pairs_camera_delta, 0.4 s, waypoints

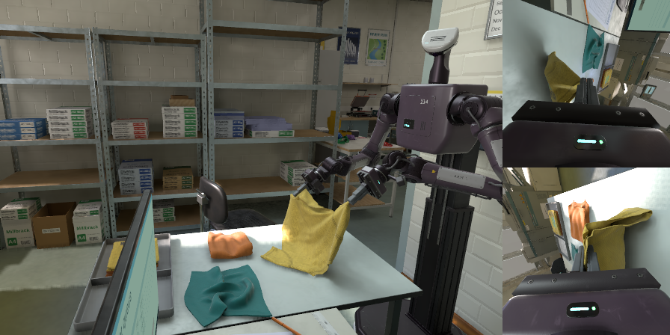R 203 124 1423, -77 63 -7, 58 74 35, 4. L 354 115 1113, -75 66 -9, -58 -72 -38, 0. Base. Camera 662, 2 -97 -24

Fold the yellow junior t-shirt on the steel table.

R: position x=+58 y=+58 z=+39 rotation rx=+1.3 ry=+2.1 rz=-2.6 grip=-4 | L: position x=+66 y=+60 z=+42 rotation rx=+1.3 ry=+2.2 rz=-4.6 grip=+1 | base forward=+0 left=+0 turn_left=+0.0
